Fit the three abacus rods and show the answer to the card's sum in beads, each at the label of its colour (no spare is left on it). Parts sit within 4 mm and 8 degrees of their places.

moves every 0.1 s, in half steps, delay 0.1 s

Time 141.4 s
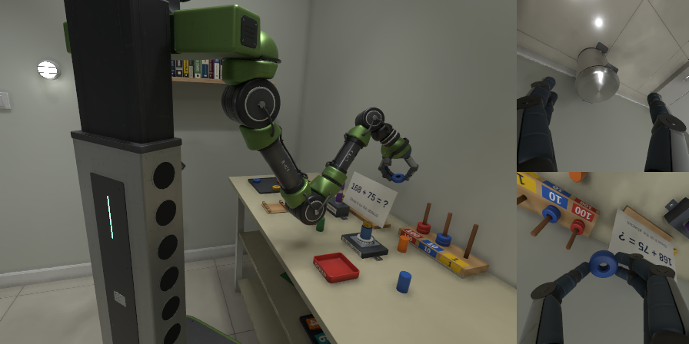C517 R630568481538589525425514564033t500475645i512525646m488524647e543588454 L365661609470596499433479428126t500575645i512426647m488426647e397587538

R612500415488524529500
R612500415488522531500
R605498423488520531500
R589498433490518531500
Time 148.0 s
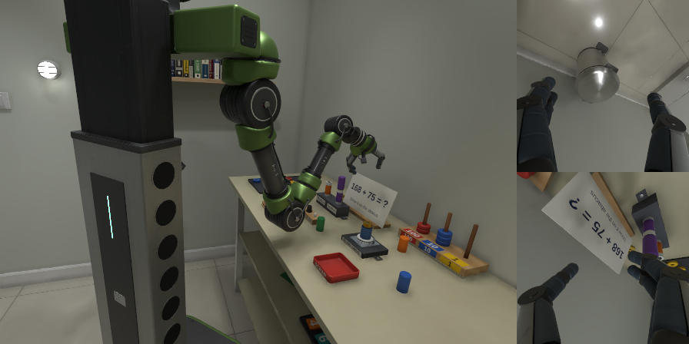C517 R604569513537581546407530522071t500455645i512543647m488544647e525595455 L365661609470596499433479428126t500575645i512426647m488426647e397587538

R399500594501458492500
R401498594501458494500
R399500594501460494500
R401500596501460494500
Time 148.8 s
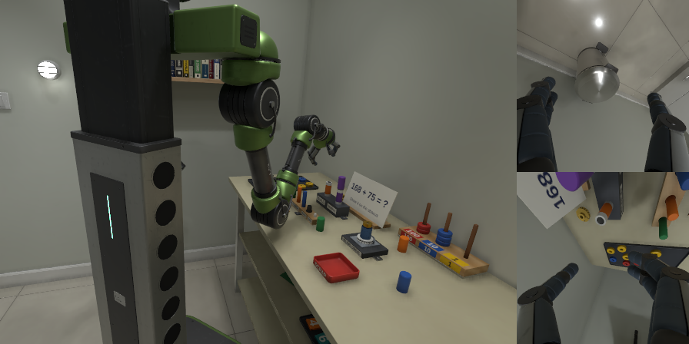C517 R573569544519579558409536481071t500455645i512543647m488544647e516597460 L365661609470596499433479428126t500575645i512426647m488426647e397587538

R401498594501460496500
R401498594501462496500
R401498596501462496500
R401500596499464496500
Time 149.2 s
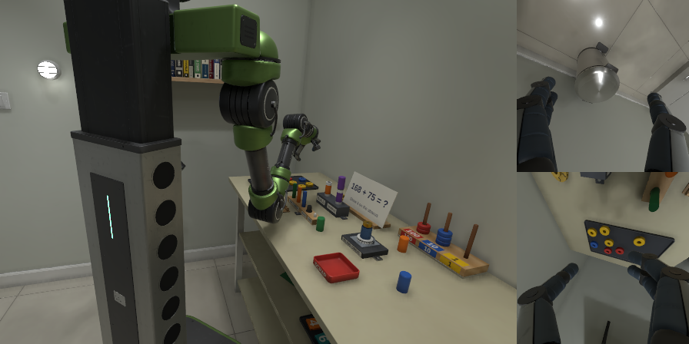C517 R556569560508579561416538461071t500455645i512543647m488544647e513595465 L365661609470596499433479428126t500575645i512426647m488426647e397587538

R401498596498464498500
R401498596498466498500
R401498596498466498500
R401500594496468499500
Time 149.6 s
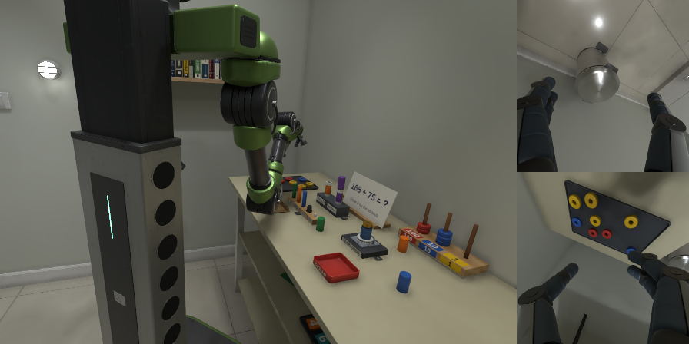C517 R539569577497580560427539445071t500455645i512543647m488544647e510592473 L365661609470596499433479428126t500575645i512426647m488426647e397587538

R401508594494470499500
R404522593490470501500
R410546587484472502500
R421568579479476503500
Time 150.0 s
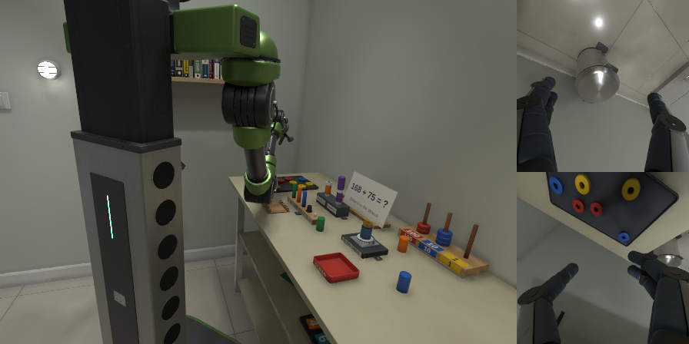C517 R523571593487583555438536431071t500455645i512543647m488544647e507587483 L365661609470596499433479428126t500575645i512426647m488426647e397587538

R435592566473480503500
R445608555469482504500
R454616547463486505500
R461612539461488505500
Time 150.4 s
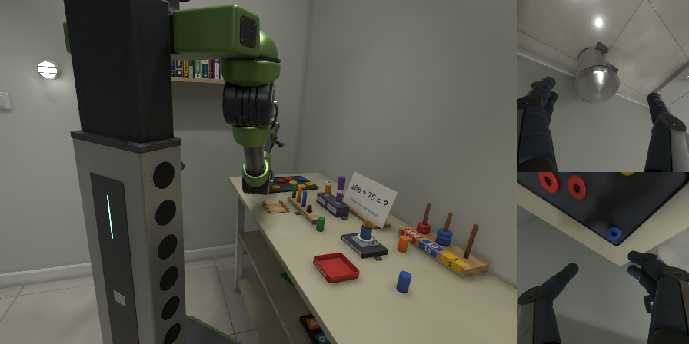C517 R511590605479591536447521418071t500455645i512543647m488544647e504580493 L365661609470596499433479428126t500575645i512426647m488426647e397587538

R474580527471492504500
hold
R496512501
hold
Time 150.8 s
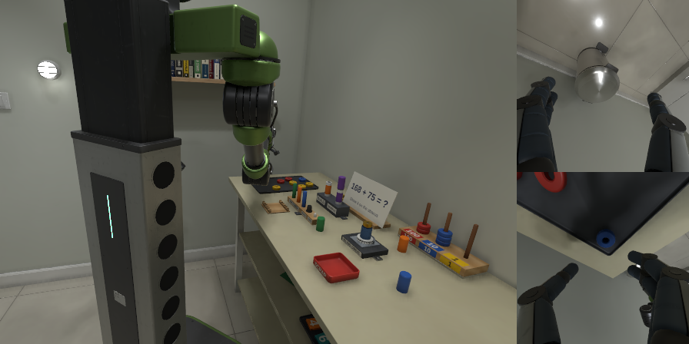C517 R507600609476594523450509414071t500455645i512543647m488544647e503575498 L365661609470596499433479428126t500575645i512426647m488426647e397587538

hold
hold
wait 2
R504498497
hold
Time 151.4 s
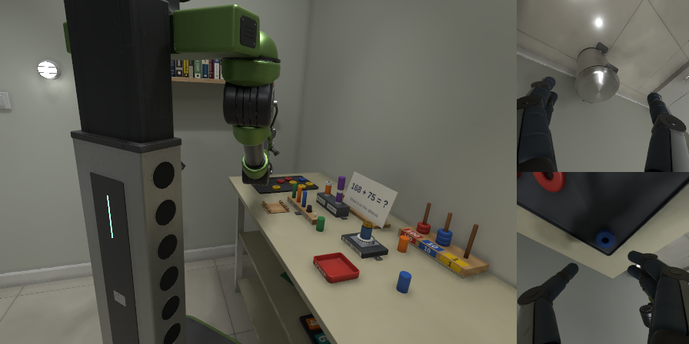C517 R507600609476594523450509414071t500455645i512543647m488544647e503575498 L365661609470596499433479428126t500575645i512426647m488426647e397587538

hold
hold
hold
R496520503490500501500
R491538509482498502500
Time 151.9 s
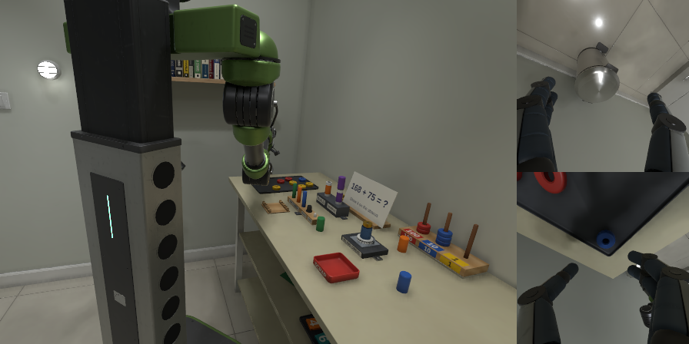C517 R507601609476595522450508414071t500455645i512543647m488544647e503575499 L365661609470596499433479428126t500575645i512426647m488426647e397587538

R488546513477498503500
R491540511480498501500
R493528505486498502500
R498518500490498501500
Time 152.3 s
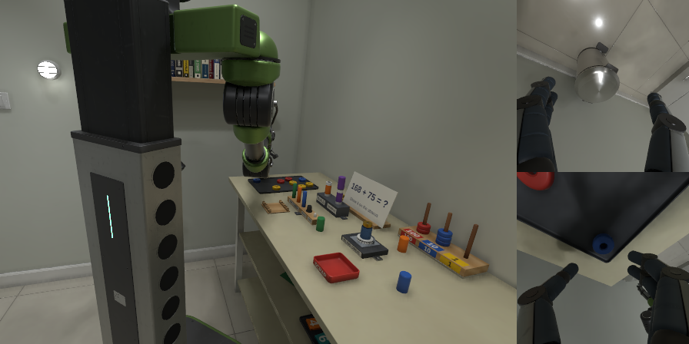C517 R506608611475596511450498413071t500455645i512543647m488544647e503570503 L365661609470596499433479428126t500575645i512426647m488426647e397587538

R500510498
R500504498
hold
hold
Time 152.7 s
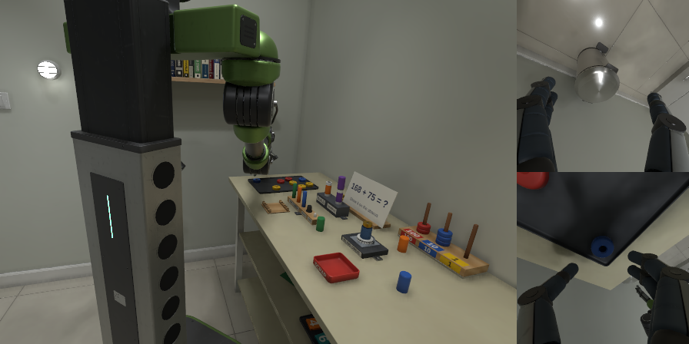C517 R505610611475596508451494413071t500455645i512543647m488544647e503567505 L365661609470596499433479428126t500575645i512426647m488426647e397587538

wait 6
R501498496
hold
hold
hold
R501512496498500500500t500505500i500495500m500495500
R501526494
R501540494t500505500i500495500
